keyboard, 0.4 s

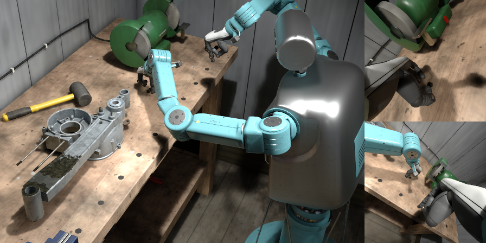R 144 967 1622, 0 100 0, -87 0 50, 0, tips 21 44 80, 17 47 124, 6 43 74. L -100 1131 1652, 0 100 0, 60 0 -80, 14, tips 17 -26 107, 17 -67 108, 6 -44 74. Camera 1142, 2 61 79, 100 -3 0

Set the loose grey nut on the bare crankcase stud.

L> f10 s1
